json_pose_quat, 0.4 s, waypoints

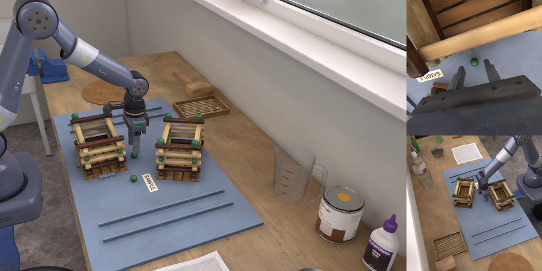R 487 25 60, -9 0 -100, 0 100 0, 46. Base. Camera 237 -1071 794, 36 77 -53, 91 -41 2
{"arm": {"position": [0.487, 0.025, 0.060], "rotation": [0.045, 0.000, -0.999, 0.000], "gripper": 0.046}, "base": [0.000, 0.000, 0.000]}

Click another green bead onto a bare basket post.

{"arm": {"position": [0.488, 0.025, 0.026], "rotation": [0.047, 0.000, -0.999, 0.000], "gripper": 0.033}}
